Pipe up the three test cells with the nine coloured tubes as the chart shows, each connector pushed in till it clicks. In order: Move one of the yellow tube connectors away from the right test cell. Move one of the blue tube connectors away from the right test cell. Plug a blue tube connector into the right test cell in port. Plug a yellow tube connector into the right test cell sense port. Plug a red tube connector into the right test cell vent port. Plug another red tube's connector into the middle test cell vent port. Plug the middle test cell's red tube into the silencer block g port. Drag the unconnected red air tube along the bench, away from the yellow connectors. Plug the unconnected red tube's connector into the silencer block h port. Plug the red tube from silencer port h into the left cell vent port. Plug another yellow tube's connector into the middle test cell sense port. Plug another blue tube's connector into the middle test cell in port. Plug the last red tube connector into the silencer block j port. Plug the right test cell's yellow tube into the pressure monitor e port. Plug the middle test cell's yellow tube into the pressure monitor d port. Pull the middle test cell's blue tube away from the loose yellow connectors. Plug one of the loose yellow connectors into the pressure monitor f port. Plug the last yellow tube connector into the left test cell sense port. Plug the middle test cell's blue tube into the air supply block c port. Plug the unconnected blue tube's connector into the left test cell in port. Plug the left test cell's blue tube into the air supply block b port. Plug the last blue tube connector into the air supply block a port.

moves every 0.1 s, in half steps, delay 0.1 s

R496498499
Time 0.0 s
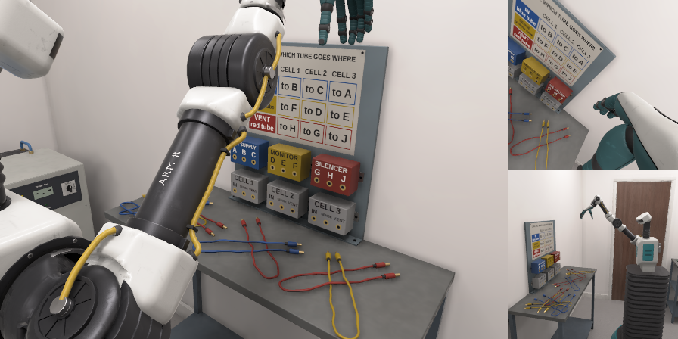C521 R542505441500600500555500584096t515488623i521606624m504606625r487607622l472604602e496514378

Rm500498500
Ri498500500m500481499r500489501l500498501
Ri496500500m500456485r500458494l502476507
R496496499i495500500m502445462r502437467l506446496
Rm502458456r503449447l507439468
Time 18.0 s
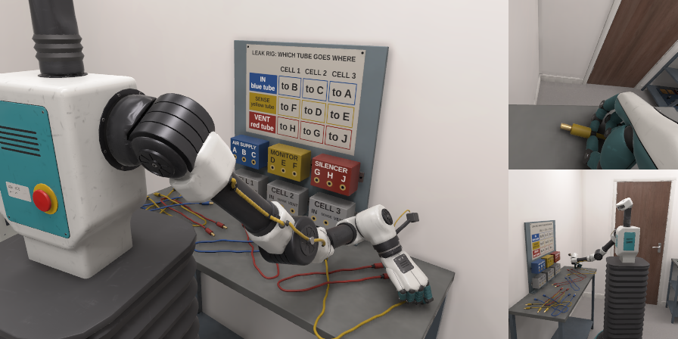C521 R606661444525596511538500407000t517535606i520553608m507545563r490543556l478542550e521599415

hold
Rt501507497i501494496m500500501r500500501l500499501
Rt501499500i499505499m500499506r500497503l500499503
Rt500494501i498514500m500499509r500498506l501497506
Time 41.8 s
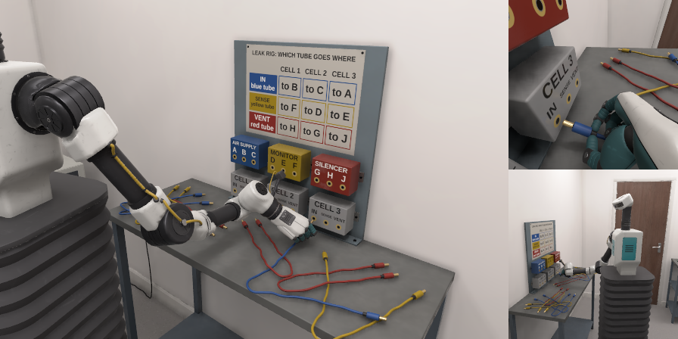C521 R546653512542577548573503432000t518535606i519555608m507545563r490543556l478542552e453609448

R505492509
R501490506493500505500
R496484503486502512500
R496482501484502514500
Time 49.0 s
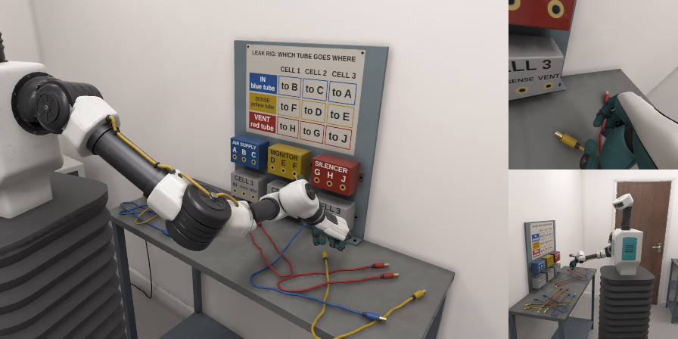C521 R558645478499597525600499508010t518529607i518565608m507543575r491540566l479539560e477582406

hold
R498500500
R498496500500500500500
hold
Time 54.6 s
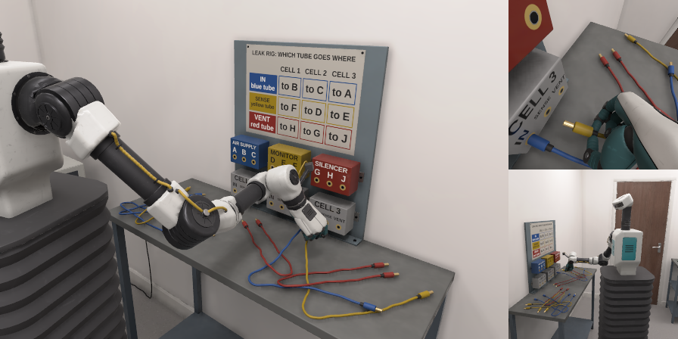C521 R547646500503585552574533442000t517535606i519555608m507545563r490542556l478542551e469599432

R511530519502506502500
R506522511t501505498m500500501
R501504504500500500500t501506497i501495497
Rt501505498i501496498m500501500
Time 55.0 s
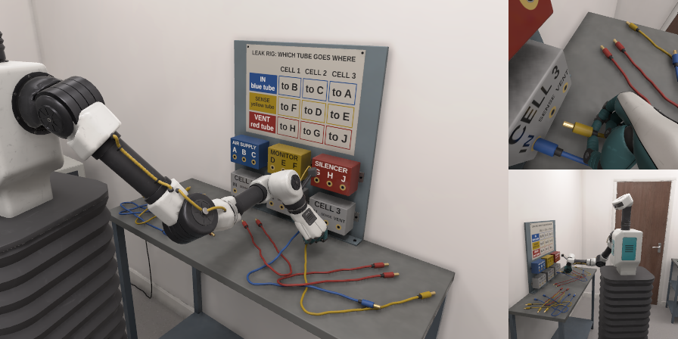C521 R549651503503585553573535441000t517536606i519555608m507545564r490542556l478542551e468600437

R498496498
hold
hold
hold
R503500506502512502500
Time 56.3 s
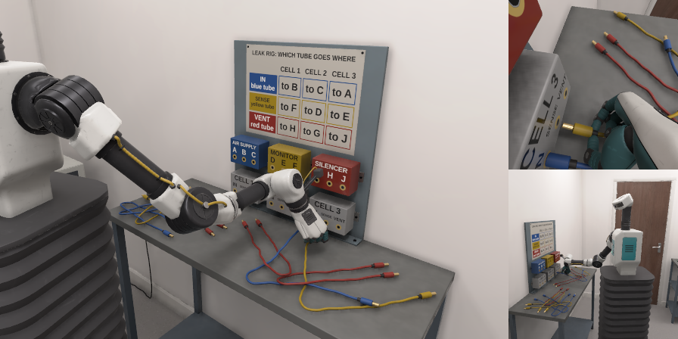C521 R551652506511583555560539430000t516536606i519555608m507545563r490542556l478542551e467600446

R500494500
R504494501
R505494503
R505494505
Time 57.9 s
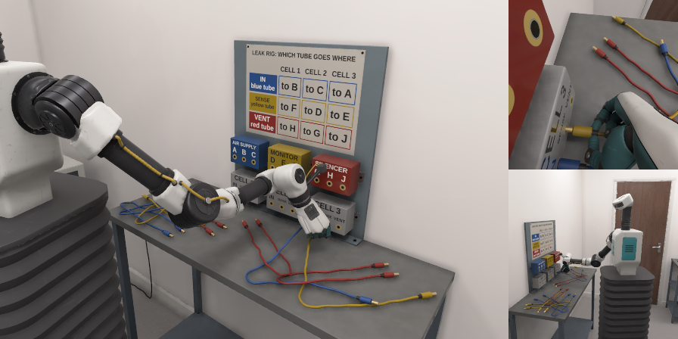C521 R554649508515581556557539428000t515537606i519555608m507545563r490542556l478542551e468598449

R500492502502500498500t503509495
hold
hold
R503488508
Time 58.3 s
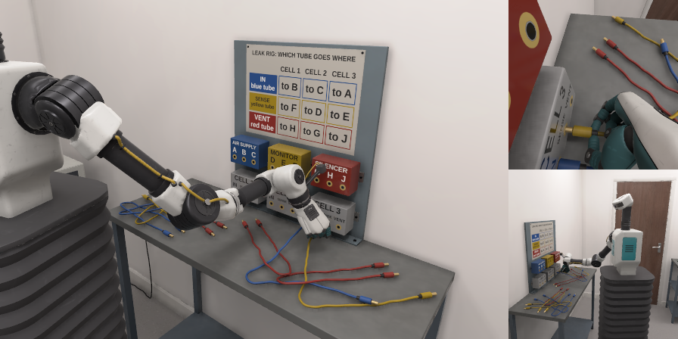C521 R554649508515581556557539428000t515537606i519555608m507545563r490542556l478542551e468599448

R508486513
R508486517
R506490517
R506488517
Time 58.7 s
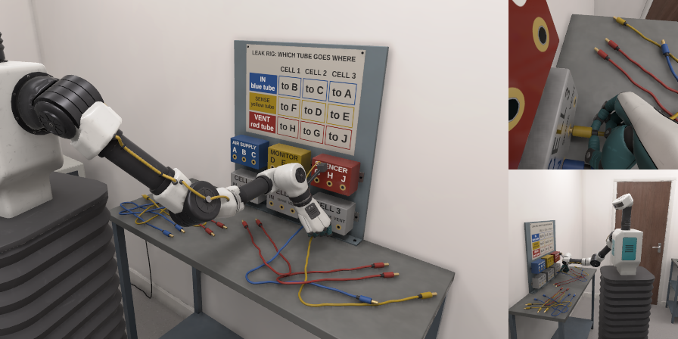C521 R555648509515581556557539428000t515537606i519555608m507545563r490542556l478542551e468597451

R507488519
R505488522
R505490522
hold
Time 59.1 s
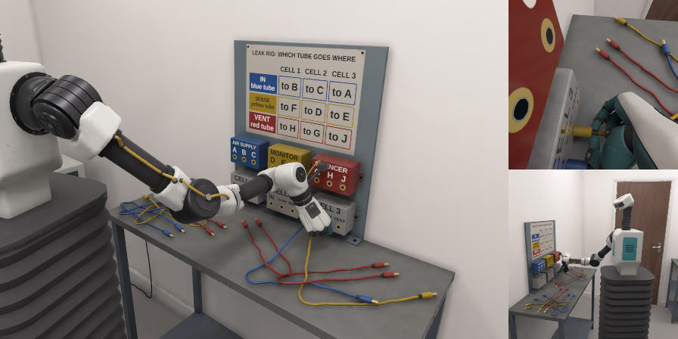C521 R556648510515581556557539428000t515537606i519555608m507545563r490542556l478542551e468597453

R504490516
hold
hold
hold
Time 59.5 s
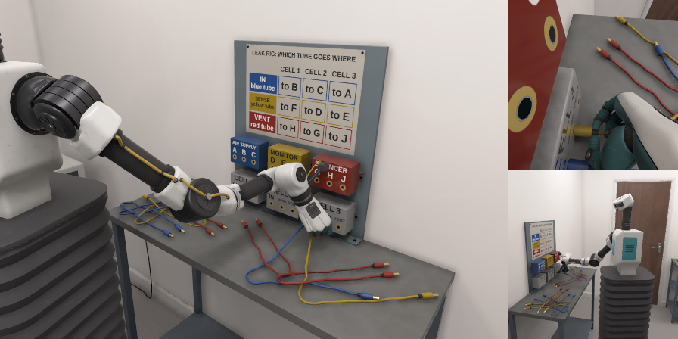C521 R556648510515581556557539428000t515537606i519555608m507545563r490542556l478542551e468597454

R501494508
R498496502t503505497i501494496m500500502r500500502l500499501
R498498502t503497501i500503499m500499507r500499504l500499503
Rt502492502i499509499m500498508r499500506l501497506
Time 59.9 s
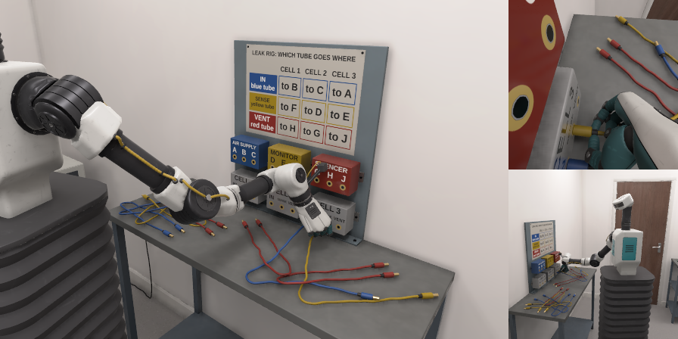C521 R556648510515581557557539428000t516537605i519556608m507544566r490542558l478541552e468597452

Rt502491503i499510500m500500506r500499505l501498507
Rt501491502i498509500m499501507r500499504
Rt500497499i499503500r500500504
R498498500t500500498m499501506r500500505
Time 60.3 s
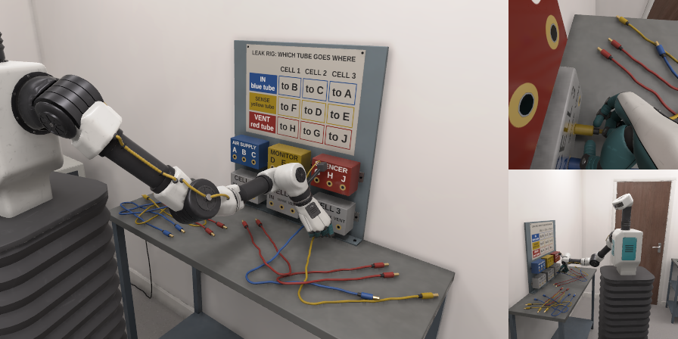C521 R556648511516581557558539428013t518527608i517567608m506543573r490541564l479539559e468597453

Rm500501504r500499505
Ri500499500r500499504
Rm500501503
R497486492500502500500i500499500
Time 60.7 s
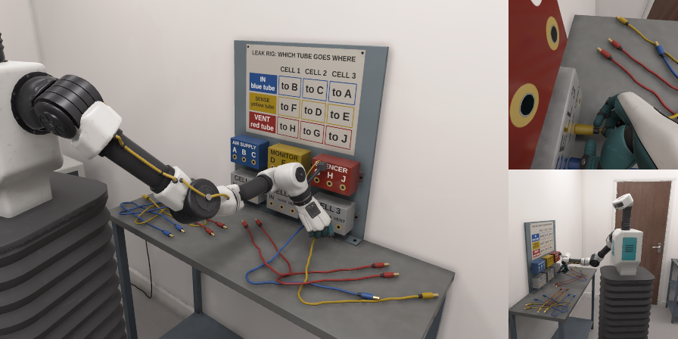C521 R556648511516581557558539428011t518528606i517566608m506543575r490540569l479539559e468597453

R492460483498506498500r500500501
R487444467494514497500m500501501r500499500
R480448454489524493500m500500499r500500499
R474464443485532494500m500500498r500500498
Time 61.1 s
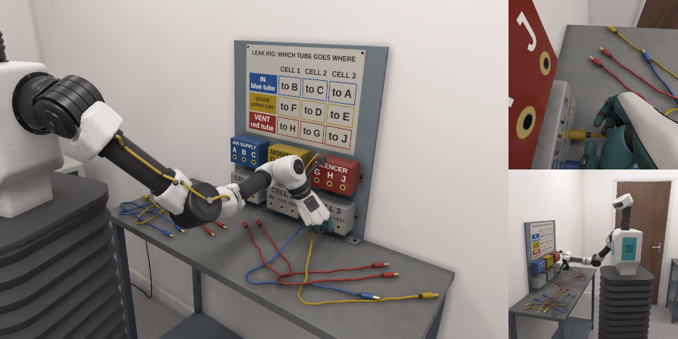C521 R554640505523583551551535421011t518529606i517566608m506544577r490539569l479539559e469598446

R473480437485534492500m500500498r500500498
R477494435485534492500r500500498
R478506432483534492500
R480514432483534492500r500501499
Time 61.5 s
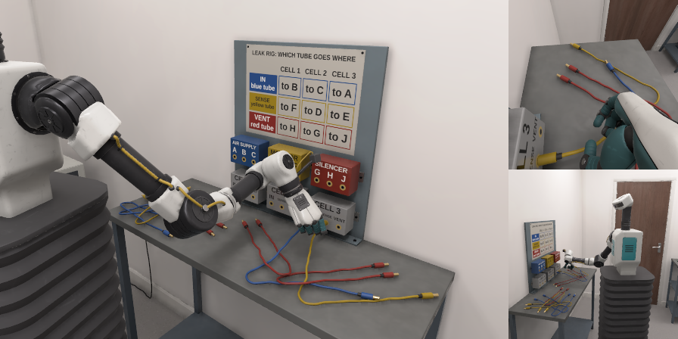C521 R550639491538586535532523408011t518529606i517565608m506544575r490540567l479539559e467601441

R480518430483534492500
R480520430485534492500
R480520430485536492500
R478520432485534492500
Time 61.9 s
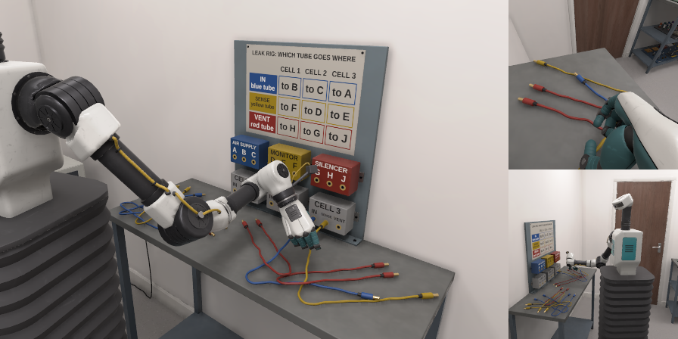C521 R547643476549586515510511401011t518529606i517565608m506544575r490540566l479539559e464603438

R479518434485532492500
R482516442485528494500
R485512452487524496500
R489508467492518497500
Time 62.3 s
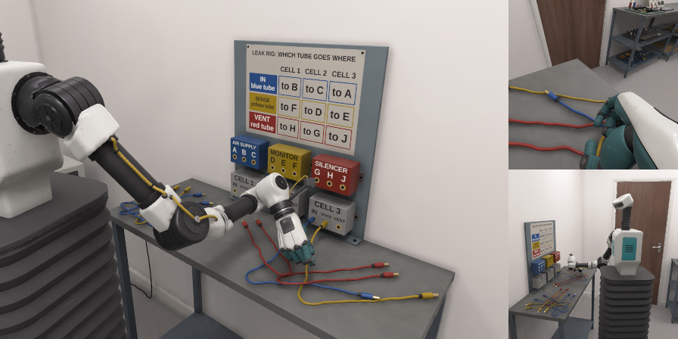C521 R544647463553584496490502401011t518529606i517565608m506544575r490540566l479539559e463604436

hold
R497498496
hold
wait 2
B499497502
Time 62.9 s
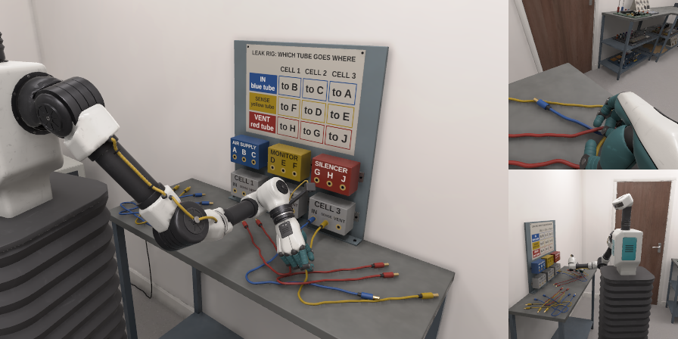C521 R543648461554584492486500401011t518529606i517565608m506544575r490540566l479539559e463604436

B496493506
B494488510
B492482513
B489478517
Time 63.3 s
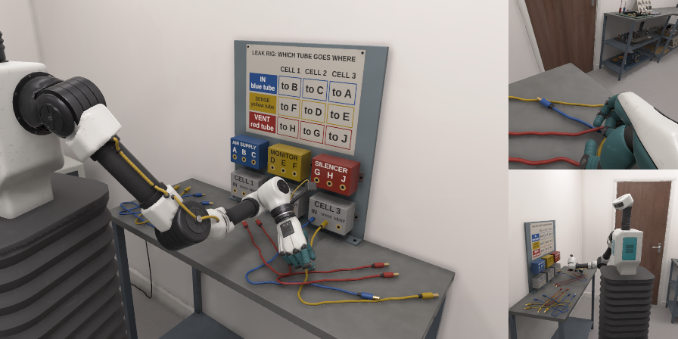C521 R546648462554584493488500401011t518529606i517565608m506544575r490540566l479539559e467604435

B487474520
B486470523
B485466526
B483464527
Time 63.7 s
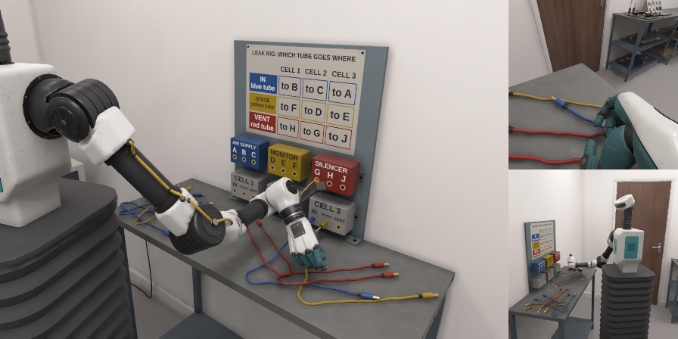C521 R554648463554584497494500400011t518529606i517565608m506544575r490540566l479539559e477604431

B483463528
B483462529
B482462530
B482463529
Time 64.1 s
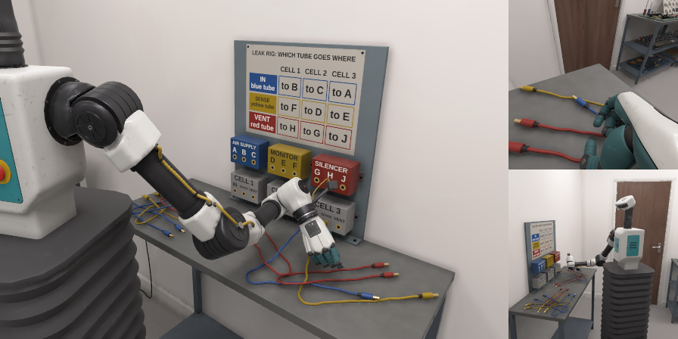C521 R565648466554584502503500400011t518529606i517565608m506544575r490540566l479539559e491604428

B483464527
B484466526
B486468524
B487472521
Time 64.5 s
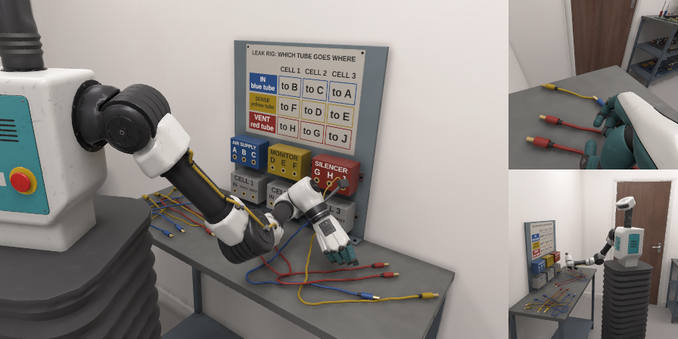C521 R574648469554584506511500401011t518529606i517565608m506544575r490540566l479539559e504604425

B489476519
B491481516
B493485512
B495491507
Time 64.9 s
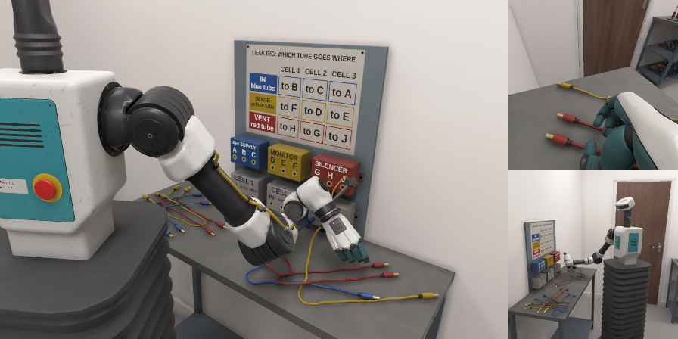C521 R580648473553584509517500401011t518529606i517565608m506544575r490540566l479539559e511605425

B498496503
hold
hold
hold
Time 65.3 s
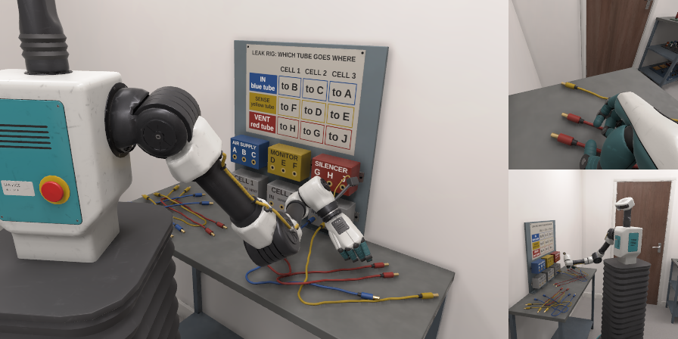C521 R581648473554584509518500402011t518529606i517565608m506544575r490540566l479539559e512605425

hold
hold
hold
hold
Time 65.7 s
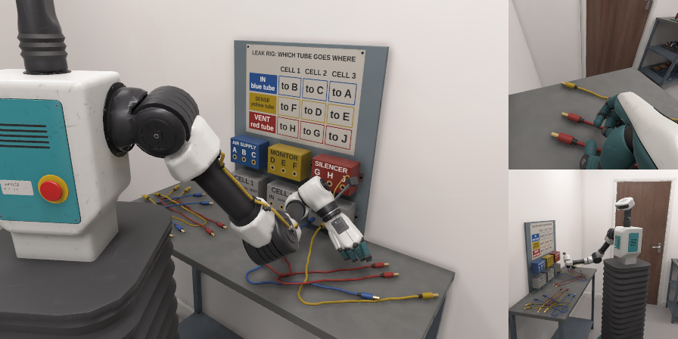C521 R581648473553584509517500402011t518529606i517565608m506544575r490540566l479539559e512604425

hold
R519514503500498500500
R538532509500496502500
R540538511500496502500
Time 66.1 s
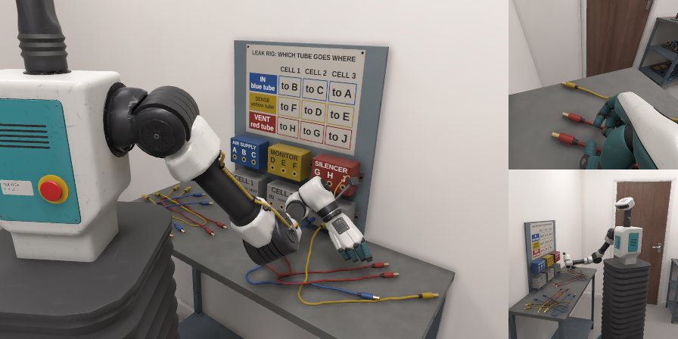C521 R585651474553584510519500402011t518529606i517565608m506544575r490540566l479539559e512604428

R530538512
R515536508500498500500
R502534502
R496520499
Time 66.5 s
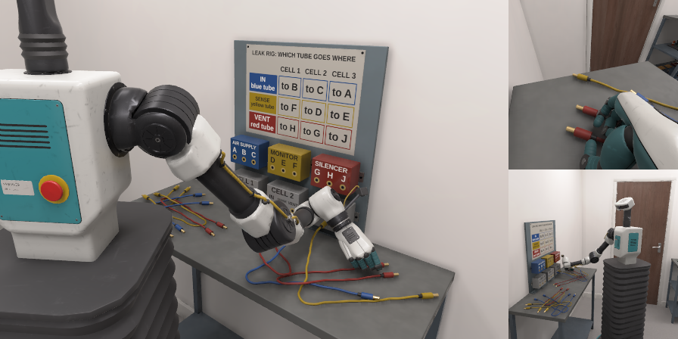C521 R590658476552585510520500402011t518529606i517565608m506544575r490540566l479539559e510602435

R496504499
hold
hold
hold
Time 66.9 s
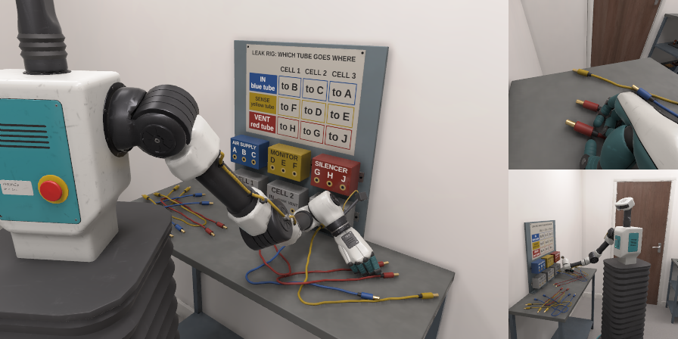C521 R589660476552585511520500402011t518529606i517565608m506544575r490540566l479539559e510602435

Rt500505500i501495500
hold
hold
Ri500495500
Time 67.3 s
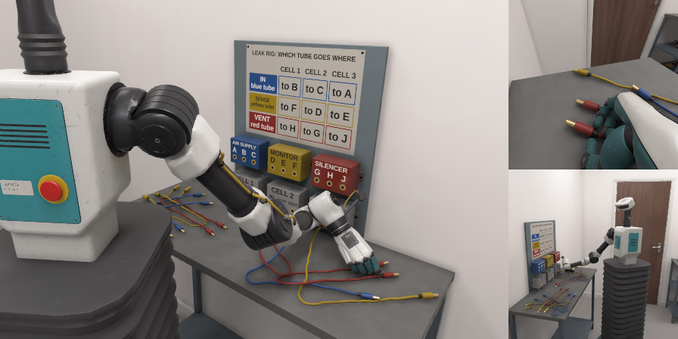C521 R589660476552585511520500402005t518532606i518561608m506544574r490540566l479539559e510602435

R498498498t500501500i500495500
Rt500502500i500495500
Rt500499500i500499500
Rt500503499i501496498m500500498r500500498l500500499
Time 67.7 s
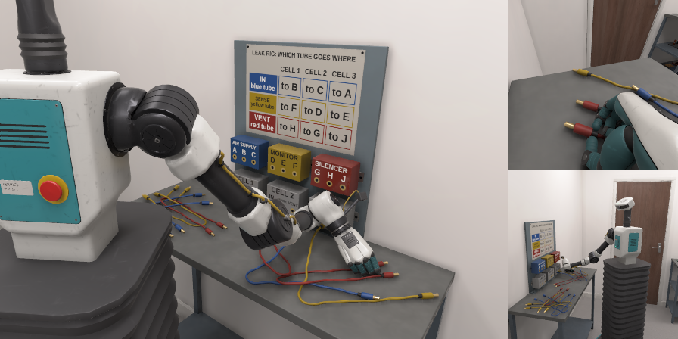C521 R589660476552585511520500402002t518534606i518558608m506544574r490540566l479539559e510602435

Rm500500497r500500497l500501498
Ri501496498m500500497
Rt501504498i501495498m500500497r500500497l500501498
Rt501505498m500500497l500500498
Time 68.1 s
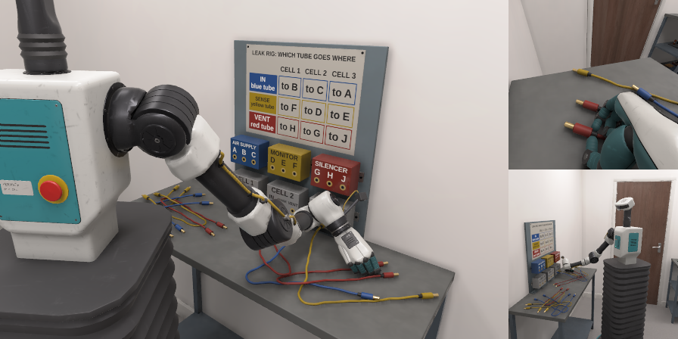C521 R589660476552585511520500402001t518534606i519557608m506544571r490540563l479540557e510602435

Ri501494497m500500497r500500497l500500498
Rt500507497i501493497m500500497l500501498
R498496498
R498492498t500508496i501492496m500500497r500501498l500501498
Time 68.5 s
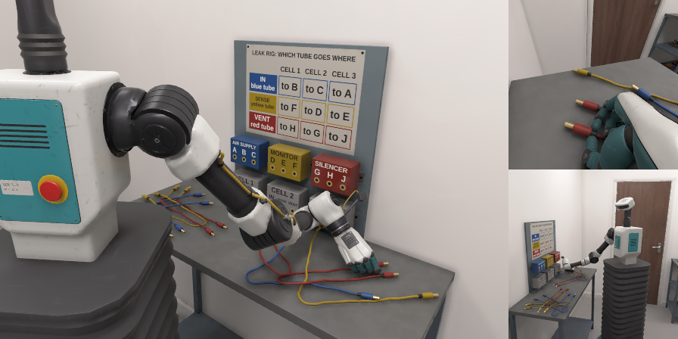C521 R589660476552585511520500402001t518534606i519557608m506544568r490540561l478540555e510602435

R498486500
R500480500t500507497m500501497r500501498l500501498
R500480500t501505498i501495498r500501498l500501498
R498486498
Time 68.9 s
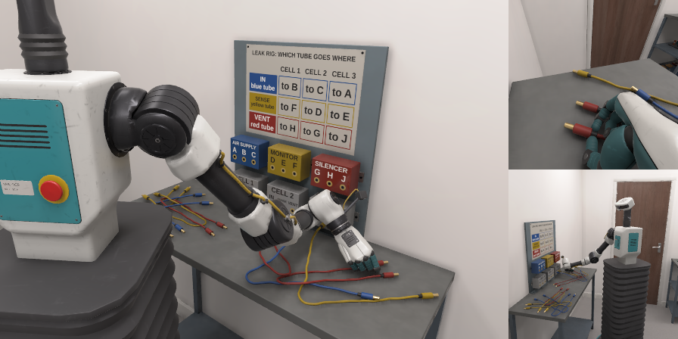C521 R589658476552585511520500402002t517534607i518557608m506544564r490541558l478542553e511602434

hold
Ri501495497r499501499
hold
R498492498
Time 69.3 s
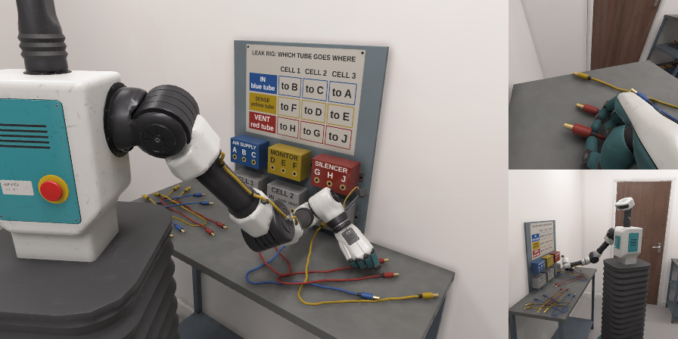C521 R589657476552585511520500402002t518534607i519556608m506545564r490542557l478542551e511602434

R498474498502498500500
R494454499504494501500
R482456504508486503500
R469468508511478505500
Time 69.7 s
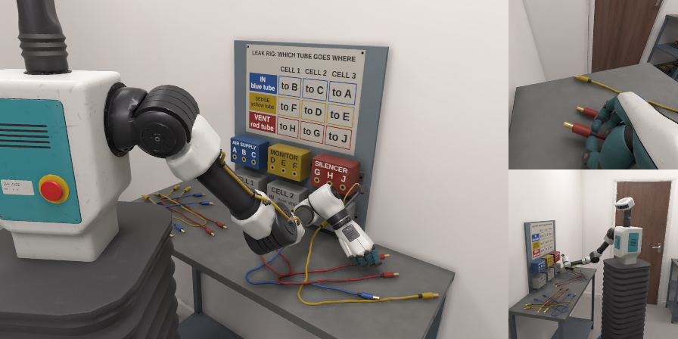C521 R589652476551585514523502403001t518534607i519556608m506545564r490543557l478542551e514603427

R454478515513472504500t500505498
R444482522515470506500
R437486527517468506500
R435486527515468506500t500505497i501495497m500500499
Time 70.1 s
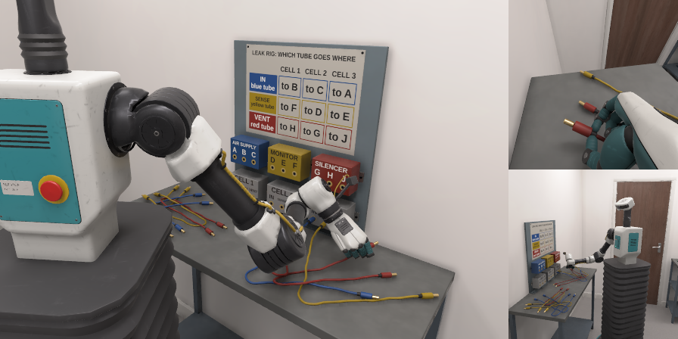C521 R579648480544584532541513410001t518535607i519556608m506545564r490543557l478542551e515604414

R435488527515468506500t500506497i501494497
R435488527515468506500t500504498i501496498
R437488525517466506500
R439488525517468508500i501496498
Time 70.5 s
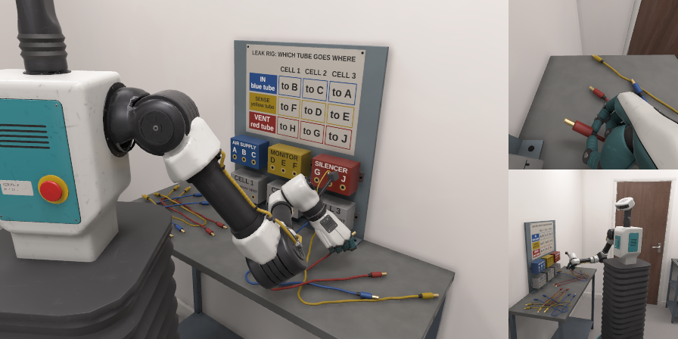C521 R565646487532581549560523423000t518535606i519555607m506545563r490543557l478542551e514605404

R447492524515470508500m500500501
R461500524513472506500
R483520523508482503500
R503534522504492501500
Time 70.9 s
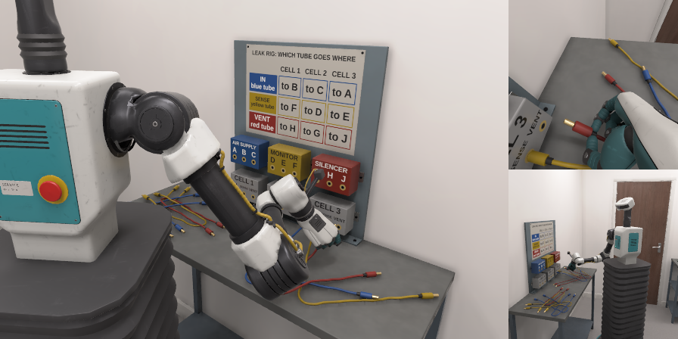C521 R556647492516576563573534440000t517535606i519555607m506545564r490543557l478542551e513605399

R506526515
Rt501506498i501495498
Rt500505498i500496498m500500499
hold
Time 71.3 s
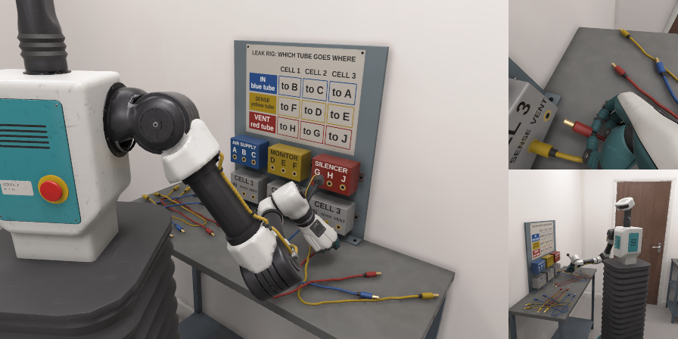C521 R557650495515576563573534441000t517535607i519555608m506545564r490543557l478542551e512607401

hold
hold
hold
R500498502
